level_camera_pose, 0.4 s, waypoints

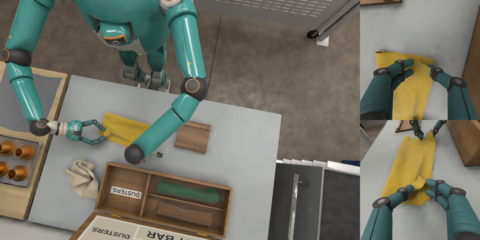R -358 922 93, 77 63 -4, -15 12 -98, 24, tips 0 -21 145, 12 20 147, -12 20 147. L -144 929 26, 3 99 12, -29 12 -95, 26, tips 0 22 146, 12 -21 147, -12 -21 147. Base. Camera 1804, 0 99 17, 100 0 0
R411731273577563496485512402024t500500500i500500500m500500500 L464732257503599512471512405026t500500500i500500500m500500500 B500500500

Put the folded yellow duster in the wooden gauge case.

R407731271577563496485512402011t500507498i500495498m500495498 L463732253500600499471499404025m500501500
